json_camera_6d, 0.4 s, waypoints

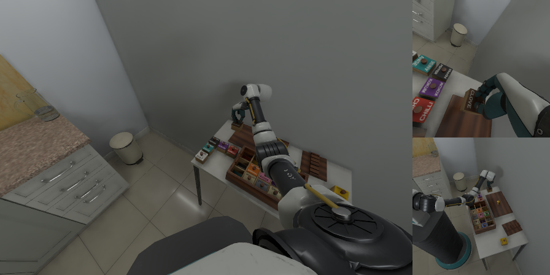R 188 -100 816, 9 73 67, -68 -45 58, 9, tips 15 34 124, 24 58 125, 6 59 125, -10 42 56, -22 42 51. Base. Camera 698, 0 -67 -74
{"arm": {"position": [0.188, -0.100, 0.816], "rotation": [-0.730, 0.507, -0.457, -0.677, -0.451, 0.581], "gripper": 0.009, "thumb": [0.015, 0.034, 0.124], "index": [0.024, 0.058, 0.125], "middle": [0.006, 0.059, 0.125], "ring": [-0.010, 0.042, 0.056], "little": [-0.022, 0.042, 0.051]}, "base": [0.000, 0.000, 0.000]}

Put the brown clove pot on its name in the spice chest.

{"arm": {"position": [0.188, -0.098, 0.809], "rotation": [-0.732, 0.507, -0.455, -0.676, -0.456, 0.579], "gripper": 0.000, "thumb": [0.016, 0.044, 0.120], "index": [0.023, 0.052, 0.123], "middle": [0.006, 0.054, 0.122], "ring": [-0.011, 0.042, 0.057], "little": [-0.022, 0.042, 0.051]}, "base": [-0.055, 0.046, -0.192]}
